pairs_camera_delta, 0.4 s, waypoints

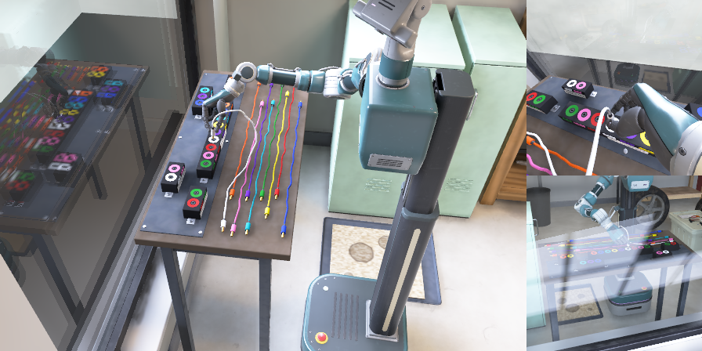R -172 -160 1671, -5 100 6, -100 -5 7, 2, tips 14 34 125, 16 57 125, 7 45 62, -10 43 56, -22 41 51. Base. Camera 1120, 0 -73 -69

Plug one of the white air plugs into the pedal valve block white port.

position x=+0 y=+3 z=+4 rotation rx=+0.2 ry=+0.4 rz=-0.4 grip=-1 thumb thumb_x=+2 thumb_y=+12 thumb_z=-4 index index_x=+2 index_y=-12 index_z=-5 middle middle_x=+0 middle_y=+0 middle_z=+1 ring ring_x=+0 ring_y=+0 ring_z=+0 little little_x=+1 little_y=-1 little_z=+1 | base forward=+0 left=+0 turn_left=+0.0
